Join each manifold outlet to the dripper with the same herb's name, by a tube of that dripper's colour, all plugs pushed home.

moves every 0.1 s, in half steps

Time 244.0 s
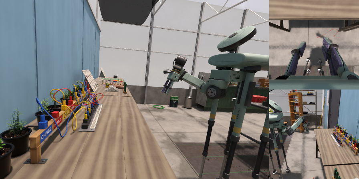C509 R561539502466594495488500599050e612508585

hold
hold
hold
hold
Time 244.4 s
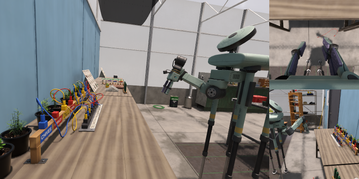C509 R561539501466594495488500599051e612508585

hold
hold
R500502500
R500508500e500508500
R500514500e500514500
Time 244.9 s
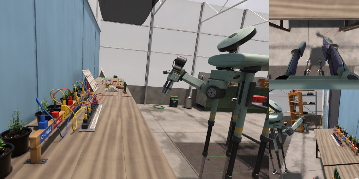C509 R561540501466594495488500599050e612508585

R500522500e500522500
R500526500e500528500
R500536500e500536500
R500540500e500540500
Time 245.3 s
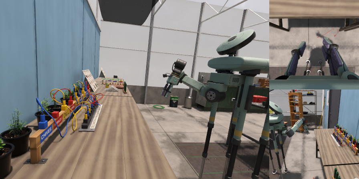C509 R561546501466594495488500599050e612514585

R500546500e500544500
R500554500e501550502
R500556500e499552503
R500546500e500546500
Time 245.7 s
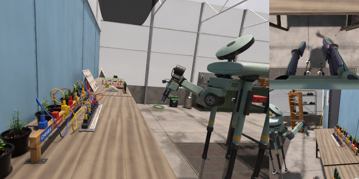C509 R561557501466594495488501599050e612524585

R500544500e500544500
R500544500e500544500
R500544500e500544500
R500544500e500544500
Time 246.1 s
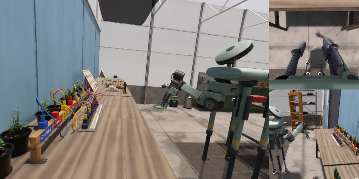C509 R561566501466594495488500599051e612533585

R500540500e500542500
R500542500e500542500
R500542500e500542500
R500542500e500542500
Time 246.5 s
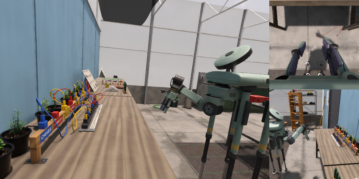C509 R561575501466594495488500599051e612542585

R500538500e500540500
R500542500e500542500
R500542500e500542500
R500542500e500542500
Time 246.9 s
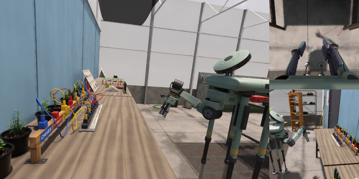C509 R561582501466594495488500599050e612550585

R500540500e500542500
R500546500e500546500
R500544500e500546500
R500546500e500546500
